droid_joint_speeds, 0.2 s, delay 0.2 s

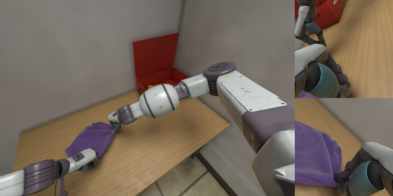R joints 85 27 -112 111 30 -50 72, 546 96 870, 1 0 -100, 78 62 1, 0, tips 21 50 153, 32 64 155, 6 55 151. L joints 70 79 -110 137 19 -34 46, 343 224 869, 0 0 -100, -73 69 0, 0, tips 21 -49 153, 30 -62 155, 5 -59 154. Torso joints 563. Base. Head -12 45. Camera 115 -17 1545, 69 -15 -71, -21 -98 0

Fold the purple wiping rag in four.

[-0.10, 0.05, -0.01, 0.00, -0.12, 0.02, 0.01, 1.00, 0.000, 0.000, 0.000, 0.000, 0.000, 0.000, 0.000, 0.000, 0.000, -0.16, -0.12, 0.03, -0.05, -0.22, -0.06, 0.17, 1.00, 0.000, 0.000, 0.000, 0.000, 0.000, 0.000, 0.000, 0.000, 0.000, 0.000, 0.000, 0.000, 0.00, 0.00, 0.00]
